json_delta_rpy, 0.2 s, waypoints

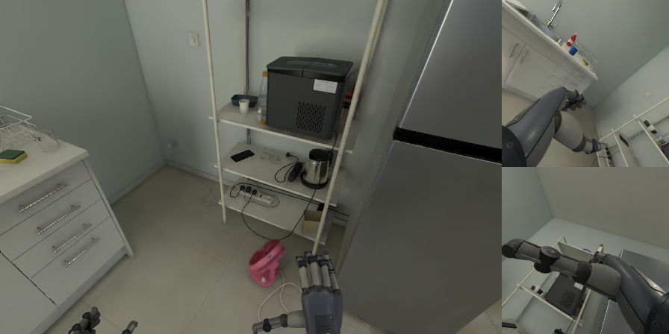R 431 -107 1065, 96 9 -26, 26 2 97, 66, tips 122 1 32, 23 81 105, 4 84 111, -13 79 106, -32 99 105. L 351 291 1007, 95 -25 -17, -25 -97 0, 78, tips 15 0 125, 21 -94 125, 4 -93 125, -12 -94 122, -28 -95 107. Base. Head 0 37. Camera 138 2 1572, 80 0 -60, 0 -100 0

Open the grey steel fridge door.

{"right": {"position": {"x": -0.8, "y": -1.1, "z": 0.2}, "rotation": {"roll": 0.1, "pitch": -0.1, "yaw": 0.0}, "thumb": {"thumb_x": -0.3, "thumb_y": -1.0, "thumb_z": -0.1}, "index": {"index_x": 0.2, "index_y": -0.1, "index_z": 0.2}, "middle": {"middle_x": 0.0, "middle_y": -0.2, "middle_z": 0.0}, "ring": {"ring_x": 0.0, "ring_y": -0.1, "ring_z": 0.0}, "little": {"little_x": -0.4, "little_y": 1.1, "little_z": -1.0}}, "left": {"position": {"x": -0.8, "y": -1.0, "z": 0.6}, "rotation": {"roll": 0.1, "pitch": 0.0, "yaw": 0.0}, "thumb": {"thumb_x": 0.1, "thumb_y": 0.2, "thumb_z": 0.0}, "index": {"index_x": -0.1, "index_y": -0.1, "index_z": 0.0}, "middle": {"middle_x": 0.0, "middle_y": -0.5, "middle_z": 0.0}, "ring": {"ring_x": -0.1, "ring_y": -0.3, "ring_z": 0.0}, "little": {"little_x": 0.0, "little_y": -0.5, "little_z": -0.4}}, "base": {"forward": 46.6, "left": -2.8, "turn_left": -7.5}}
